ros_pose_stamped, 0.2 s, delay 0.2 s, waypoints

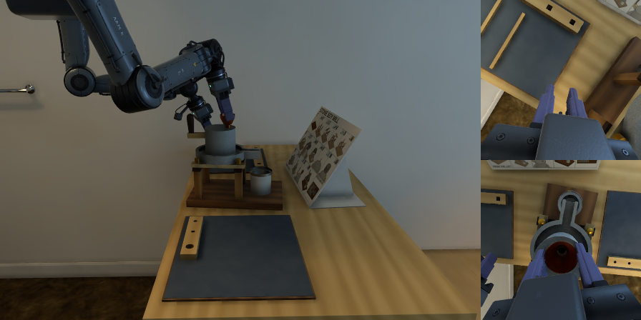R 459 17 295, 27 -3 -96, -9 -100 0, 48. L 467 241 177, 42 1 -91, 0 -100 -1, 23. Base. Camera 80 -1079 528, 34 88 -32, 93 -36 -1
right_pose: {position: {x: 0.4587, y: 0.0174, z: 0.2949}, orientation: {x: 0.989, y: -0.045, z: 0.137, w: 0.008}}
right_gripper: {position: 0.0477}
left_pose: {position: {x: 0.4669, y: 0.2408, z: 0.1771}, orientation: {x: -0.976, y: 0.000, z: -0.217, w: 0.003}}
left_gripper: {position: 0.0227}
base: {forward: 0.0000, left: 0.0000, turn_left: 0.000}

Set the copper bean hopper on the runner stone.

right_pose: {position: {x: 0.4587, y: 0.0174, z: 0.2909}, orientation: {x: 0.990, y: -0.049, z: 0.129, w: 0.005}}
right_gripper: {position: 0.0377}
left_pose: {position: {x: 0.4670, y: 0.2413, z: 0.1773}, orientation: {x: -0.976, y: -0.005, z: -0.218, w: 0.003}}
base: {forward: 0.0000, left: 0.0003, turn_left: 0.000}
